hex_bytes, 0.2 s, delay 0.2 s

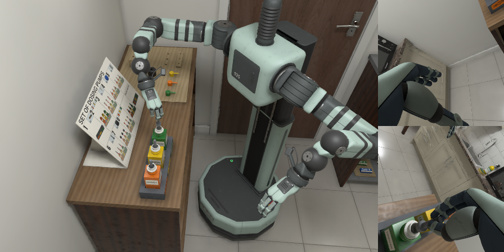R -121 846 851, 4 100 -2, 40 -3 -91, 3, tips 14 31 104, 19 47 105, 5 47 104, -8 35 50. L 265 875 491, -1 100 -1, 87 1 50, 81, tips 13 10 103, 18 -89 104, 3 -89 105, -11 -90 102. Base. Camera 1067, 0 73 69, 100 0 0

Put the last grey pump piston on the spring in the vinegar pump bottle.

8047FB88E7D07AD7FCFFF80080080080080080080080E80D800800800800800800800800800000800800800800800800800800800800800800800800800
